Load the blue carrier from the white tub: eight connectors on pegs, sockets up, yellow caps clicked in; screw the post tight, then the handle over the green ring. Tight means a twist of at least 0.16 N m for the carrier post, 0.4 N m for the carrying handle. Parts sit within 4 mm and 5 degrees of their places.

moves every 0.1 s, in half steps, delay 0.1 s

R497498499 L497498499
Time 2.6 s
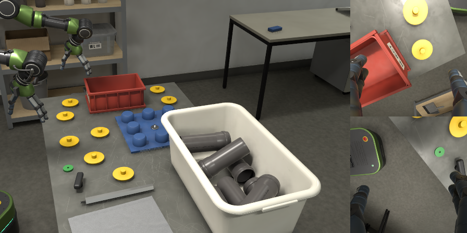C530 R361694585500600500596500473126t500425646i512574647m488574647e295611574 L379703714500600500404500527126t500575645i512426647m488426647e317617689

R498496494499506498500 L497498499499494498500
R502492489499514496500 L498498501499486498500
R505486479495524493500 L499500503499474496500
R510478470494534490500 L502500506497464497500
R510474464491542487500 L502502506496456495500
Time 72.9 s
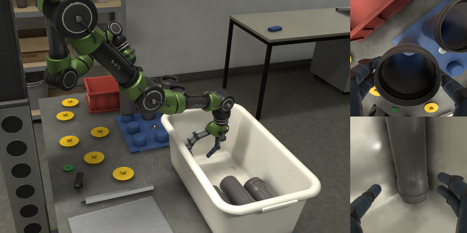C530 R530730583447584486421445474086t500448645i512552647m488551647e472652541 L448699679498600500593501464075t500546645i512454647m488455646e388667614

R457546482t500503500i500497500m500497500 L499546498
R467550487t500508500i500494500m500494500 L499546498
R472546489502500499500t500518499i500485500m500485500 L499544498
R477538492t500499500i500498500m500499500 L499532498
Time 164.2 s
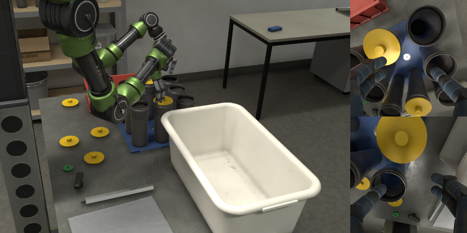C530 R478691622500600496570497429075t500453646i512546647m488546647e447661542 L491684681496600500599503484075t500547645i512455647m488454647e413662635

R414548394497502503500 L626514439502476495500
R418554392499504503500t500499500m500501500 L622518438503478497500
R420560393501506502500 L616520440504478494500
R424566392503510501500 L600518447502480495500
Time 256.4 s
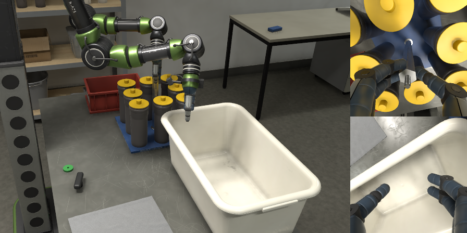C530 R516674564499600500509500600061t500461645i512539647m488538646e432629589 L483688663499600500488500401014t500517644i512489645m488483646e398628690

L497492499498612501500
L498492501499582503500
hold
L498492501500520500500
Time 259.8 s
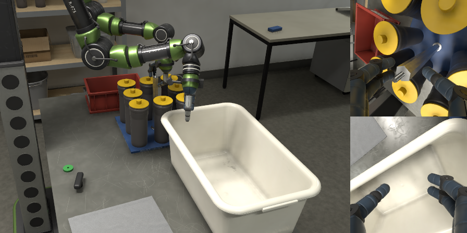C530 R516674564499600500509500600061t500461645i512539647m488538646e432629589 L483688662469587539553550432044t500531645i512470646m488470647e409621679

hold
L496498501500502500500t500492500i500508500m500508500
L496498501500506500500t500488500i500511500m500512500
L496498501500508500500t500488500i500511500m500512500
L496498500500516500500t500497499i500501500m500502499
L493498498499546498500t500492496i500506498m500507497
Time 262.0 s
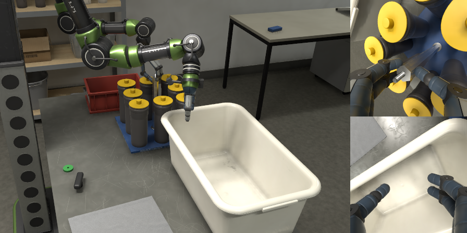C530 R516674564499600500509500600061t500461645i512539647m488538646e432629588 L481688664537587467434549557019t500518643i512482645m488481646e388631689

L509498507499650498500
L510498505499650498500
L511498502499650498500
L511498500499650498500t500482493i500514495m500516494
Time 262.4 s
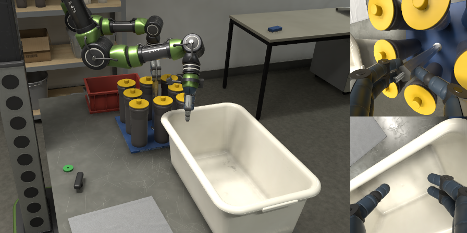C530 R516674564499600500509500600061t500461645i512539647m488538646e432629589 L482688664506587450488550586019t500518643i512482645m488481646e395629690

L509498496499650498500t500480491i500516493m500518492
L509498495499650498500t500482492i500514495m500516494
L508498493499650498500t500485494i500511496m500513495
L505498490499650498500t500490497i500508498m500509497
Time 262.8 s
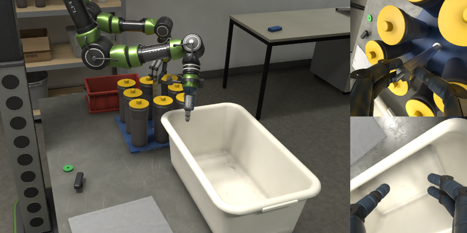C530 R516674564499600500509500600061t500461645i512539647m488538646e432629588 L483688664464587465562550561019t500517643i512482646m488481646e408623686

L503498490499642498500t500494498i500504498m500506498
L502498493499604498500i500505498m500507498
Lt500492498i500506498
Lm500509497
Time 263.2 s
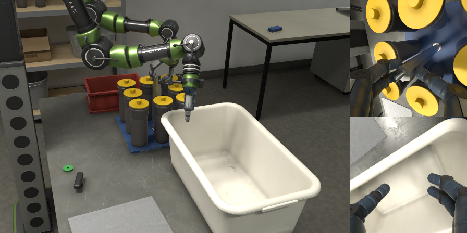C530 R516674564499600500509500600061t500461645i512539647m488538646e432629589 L484688663450587498587550506020t500518643i512481646m488480646e412620683

Lt500491497i500508497m500510497
Lt500490496i500509497m500511496
hold
Lt500495498i500505498m500506498
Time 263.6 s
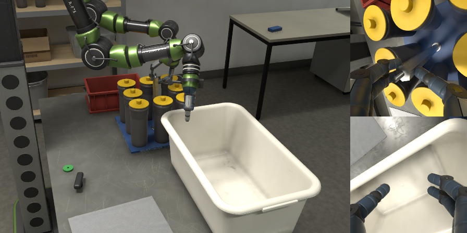C530 R516674564499600500509500600061t500461645i512539647m488538646e432629589 L484688663451587500587549501020t500517643i512481646m488480646e412620683

L498498501500496500500t500501500i500500501m500501500
L496498501500494500500t500502500i500498500m500499500
L496498501500492500500t500503500i500497500m500497500
L497498503500472500500t500504501i500496500m500496500
L496498506498436501500t500510501i500491500m500492500
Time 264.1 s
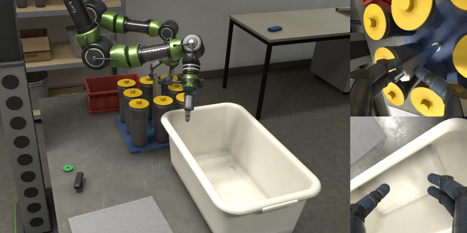C530 R516674564499600500509500600061t500461645i512539647m488538646e432629588 L484688663451587498587549504025t500520644i512478646m488477647e412620683

L495498510498398501500t500510501i500490500
L492498514500372500500t500508501
L490498512500358500500i500497500m500498500
L487500511501354502500t500502501
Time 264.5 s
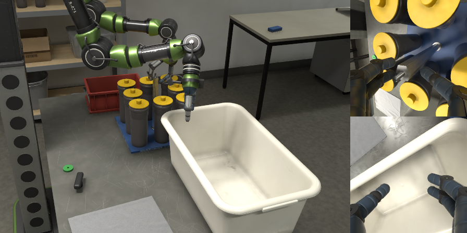C530 R516674564499600500509500600061t500461645i512539647m488538646e432629589 L484688664456587477577550540042t500529645i512470646m488470647e409622686

L487500509500352500500i500501500
L488498507500352500500
L486498503500352500500
L487498501500352500500
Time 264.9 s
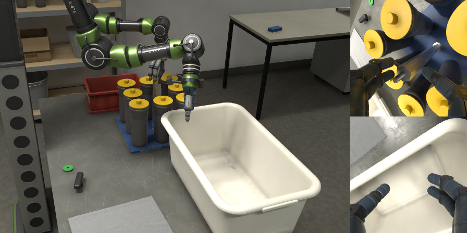C530 R516674564499600500509500600061t500461645i512539647m488538646e432629589 L482688664486587452524550583044t500531646i512469646m488470647e400627689

L487500499501352502500
L489500498501352502500
L488500496500352500500
L489500494500352500500
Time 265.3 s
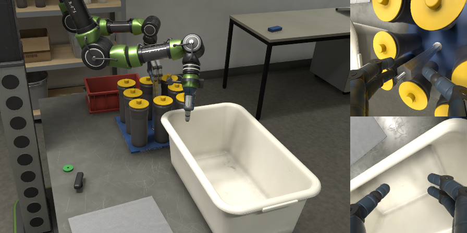C530 R516674564499600500509500600061t500461645i512539647m488538646e432629588 L482688664525587457456550575044t500531646i512469646m488470647e390631690

L490500491500350500500
L494498490498350501500
L495498491498350501500
L496498491498352501500
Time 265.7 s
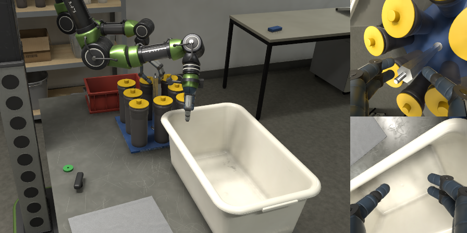C530 R516674564499600500509500600061t500461645i512539647m488538646e432629589 L481688663549587489415550519044t500531646i512469646m488470647e385632688

L499498492500352500500
L501498491500352500500
L503500492500350500500
L506498493498350501500
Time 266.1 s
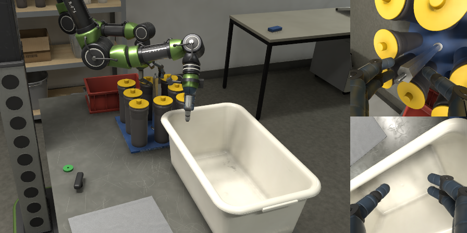C530 R516674564499600500509500600061t500461645i512539647m488538646e432629589 L482688662541587528428550452044t500531646i512469646m488470647e390630685

L507498495497350499500
L507498497497352499500
L506498500499352498500
L507498502500352500500
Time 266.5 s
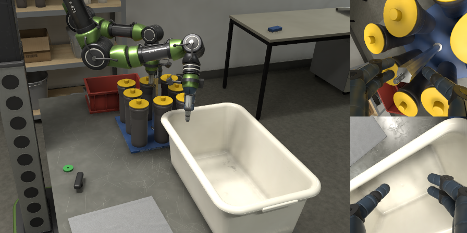C530 R516674564499600500509500600061t500461645i512539647m488538646e432629589 L483688662503587550495550414044t500531646i512469646m488470647e402625680

L505498502500376500500
L503498503499420498500
L500498500499462498500
hold
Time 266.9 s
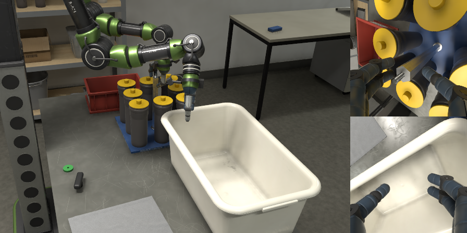C530 R516674564499600500509500600061t500461645i512539647m488538646e432629589 L483688662472587542547550428044t500531646i512469646m488470647e408621679

hold
hold
L496498501500502500500t500496500i500504500m500505500
L496500501500506500500t500488500i500512500m500513500
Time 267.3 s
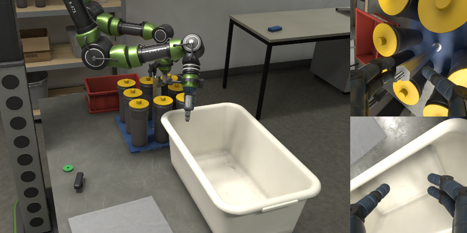C530 R516674564499600500509500600061t500461645i512539647m488538646e432629589 L483688662472587541550550429044t500531646i512469646m488470647e408621679

L496500501500508500500t500488500
L496500501500516500500t500495500i500511500m500506500
L494498500500546500500t500496500i500501500m500500499
L491498499500584500500t500491497i500506498m500509497
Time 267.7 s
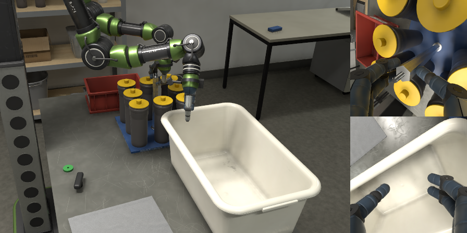C530 R516674564499600500509500600061t500461645i512539647m488538646e432629589 L483688662473587542547550427025t500521646i512479647m488479648e408622679

L487498499500616500500t500483493i500510496m500515495
L485498499500636500500t500486494i500509497m500513496
L484498502498644501500m500513496
L482498505498648501500t500485493i500507497m500514495
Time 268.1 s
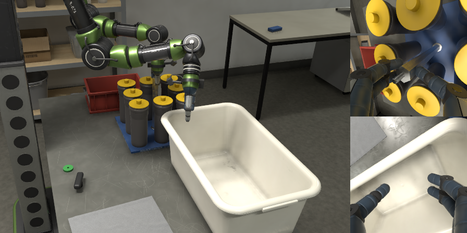C530 R516674564499600500509500600061t500461645i512539647m488538646e432629589 L483688662498587550503550414020t500519645i512483645m488480647e401625680

L484498508500648500500t500483493i500509497m500516495
L487498509500648500500t500480491i500511496m500517494
L490498512503648501500t500479490i500512495m500519493
L491498514503648501500t500478490i500513495m500520492
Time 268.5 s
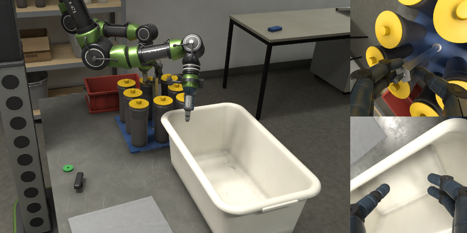C530 R516674564499600500509500600061t500461645i512539647m488538646e432629589 L481688662539587531433550444019t500518644i512484645m488481647e389631685

L493498516502648499500
L496498517502648499500
L500496517502648499500
L504496516502648499500
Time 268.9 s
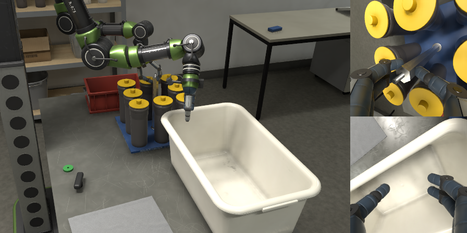C530 R516674564499600500509500600061t500461645i512539647m488538646e432629589 L481688663549587493414550511019t500518644i512484645m488481646e385632688

L506496515502648499500
L509496513502648499500
L511496511501648497500
L512496508501648497500
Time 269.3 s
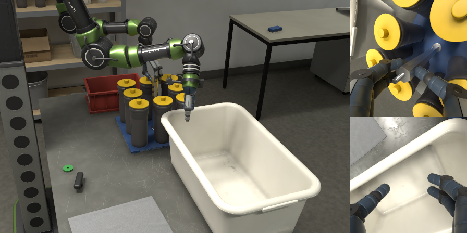C530 R516674564499600500509500600061t500461645i512539647m488538646e432629589 L481688664532587462442550564018t500518644i512484645m488481646e388631690

L513496506499648498500
L514496503499648498500
L515496499499648498500
L514496497499648498500
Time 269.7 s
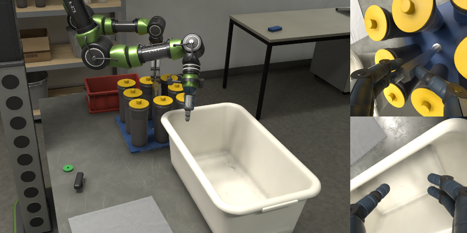C530 R516674565499600500509500600061t500461645i512539647m488538646e432629589 L482689664490587451515550585018t500518644i512484645m488481646e401626689

L512496493499648498500
L510496492499650498500
L506496489499650496500
L504496488497642497500
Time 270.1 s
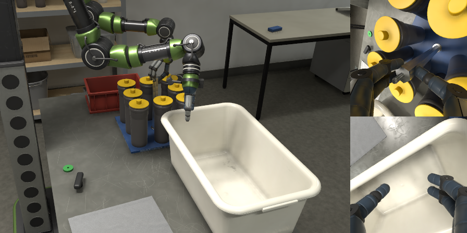C530 R516674564499600500509500600061t500461645i512539647m488538646e432629589 L483689664460586470567550554018t500518644i512484645m488481646e408622686

L503496490497602499500
L502496493497558499500
hold
L499496498
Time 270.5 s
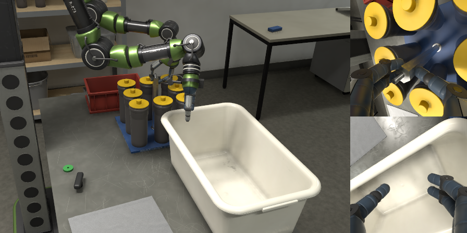C530 R516674564499600500509500600061t500461645i512539647m488538646e432629589 L483689664450587499587550503018t500517644i512484645m488481647e412620683

hold
hold
L499496498500496500500t500490497i500506498m500511497
L497496499500494500500t500501500i500501500m500501500
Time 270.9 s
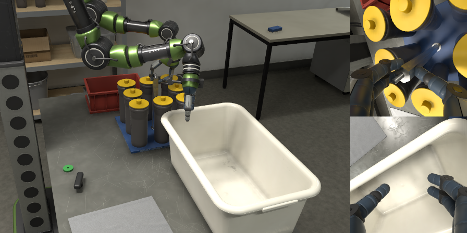C530 R516674564499600500509500600061t500461645i512539647m488538646e432629588 L484689664451587500587549500018t500517644i512484645m488480647e412620683

L497496499500490500500t500502500i500499500m500499500
L498498501500482500500t500503500i500498500m500498500
L497498503500448500500t500503500i500496500m500497500
L496498506500410500500t500508500i500491500m500492499
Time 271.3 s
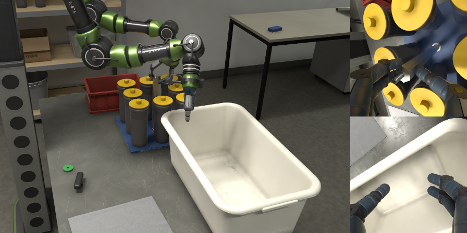C530 R516674564499600500509500600061t500461645i512539647m488538646e432629588 L484688664451587496587549508025t500521644i512481646m488477647e412620683

L493498509498374501500t500509501i500488500m500491499
L492498512500352500500t500508501i500488500m500494499
L488500513500344500500i500493501
L487500511500340500500i500498501
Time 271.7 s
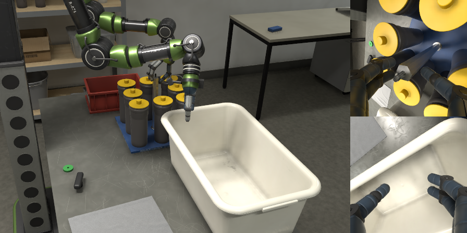C530 R516674564499600500509500600061t500461645i512539647m488538646e432629588 L483688664463587467565550557042t500529645i512470646m488470646e408623686

L486500508500340500500i500501500
L485498506500340500500i500502500
L485498501501342502500t500501500
L485498499501342502500
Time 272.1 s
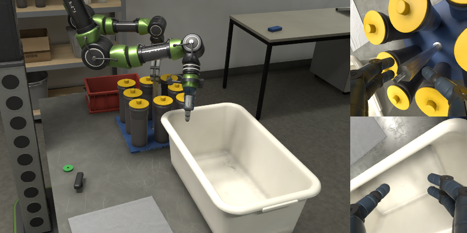C530 R516674564499600500509500600061t500461645i512539647m488538646e432629588 L482688664502587450498550587044t500530645i512469646m488470646e397628689

L488500496500342500500
L488500496500340500500
L491500493500340500500
L491500493498340501500
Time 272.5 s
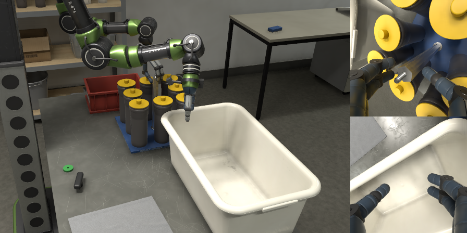C530 R516674564499600500509500600061t500461645i512539647m488538646e432629588 L481688664539587469432550554044t500531645i512470646m488470646e387631689

L495498491498340501500
L494500490498340501500
L498498490500340500500
L500498489500342500500
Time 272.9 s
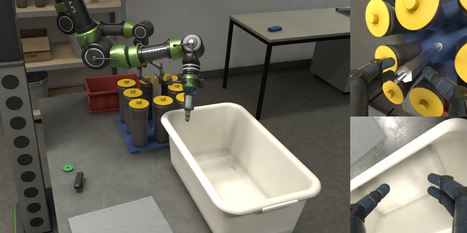C530 R516674564499600500509500600061t500461645i512539647m488538646e432629589 L481688663549587510415550482044t500531645i512470646m488470646e386632687

L503498492498342501500
L505498492498340501500
L507498495498340501500
L507498497500340500500
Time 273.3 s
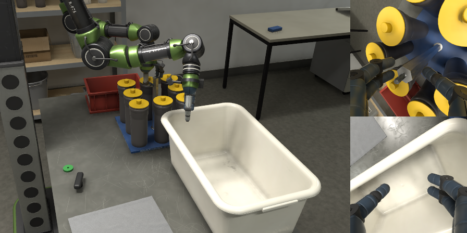C530 R516674564499600500509500600061t500461645i512539647m488538646e432629589 L482688662523587544459550424044t500531645i512470646m488470646e394629683

L508498499499340498500
L509498501499348498500
L504498500499390498500
L501498502499438498500
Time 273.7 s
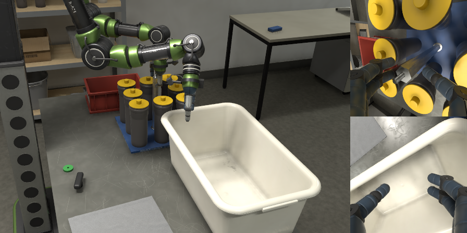C530 R516674564499600500509500600061t500461645i512539647m488538646e432629589 L483688662482586547531550420044t500531645i512470646m488470646e405623679

hold
hold
hold
hold
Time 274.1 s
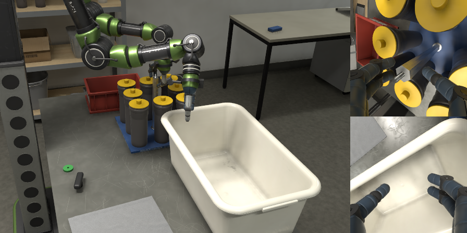C530 R516674564499600500509500600061t500461645i512539647m488538646e432629589 L483688662474587543545550426044t500531645i512470646m488470646e408622679

L498498501500502500500t500492500i500508500m500508500
L498498501500506500500t500489500i500512500m500511500
L498498501500508500500t500489500i500512500m500511500
L496498501500516500500t500497500i500502500m500502500
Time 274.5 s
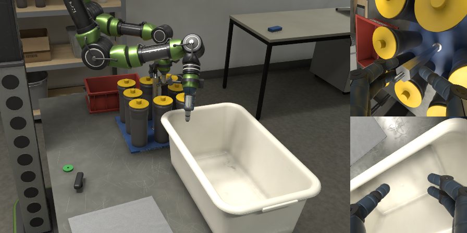C530 R516674564499600500509500600061t500461645i512539647m488538646e432629589 L483688662475587543544550426029t500524645i512478647m488477646e408622679

L492498501500550500500t500491497i500507498m500507498
L489500498500590500500t500482492i500513495m500514495
L485500499498626501500t500476489i500518493m500519493
L483500500498644501500i500515494
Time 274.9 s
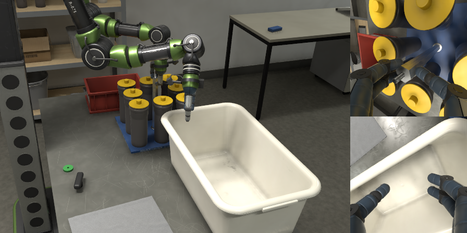C530 R516674564499600500509500600061t500461645i512539647m488538646e432629589 L483688662493587550512550414019t500518644i512484645m488480646e403624679

L482498505500654500500t500483493i500512496m500516495
L483498506500658500500t500482493
L485498510500658500500t500480492i500513495m500517494
L488498513501658502500t500477490i500515494m500519493
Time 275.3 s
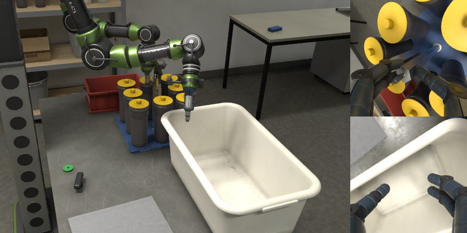C530 R516674564499600500509500600061t500461645i512539647m488538646e432629588 L482688662529587540451550428019t500518644i512484645m488481646e394628682

L491498514503658501500
L493498516502658499500i500515494
L496498517502660499500
L500498517502660499500
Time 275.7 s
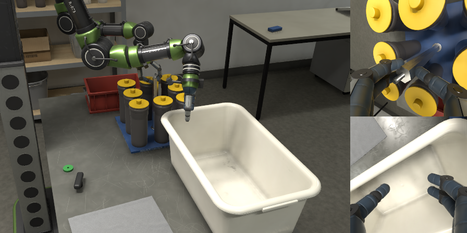C530 R516674564499600500509500600061t500461645i512539647m488538646e432629589 L481689663550587504414550492018t500518644i512485645m488481646e386631687

L503498518502660499500
L506498517502658499500
L509498513502658499500
L512498510501658497500
